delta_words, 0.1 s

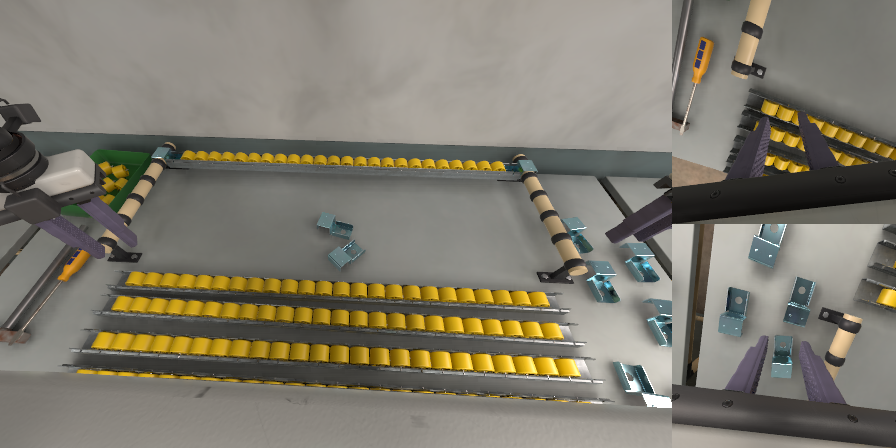R 565 423 279, -3 100 2, -100 -2 -8, 45. L -383 388 236, 0 100 1, 89 0 45, 40. Base. Head 3 54. Camera 526, 0 81 58, 100 0 0

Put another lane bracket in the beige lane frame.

R right 52 down 23 away 1 tipnear 1 cw 3 tipright 1 L right 0 B500500500 E501500
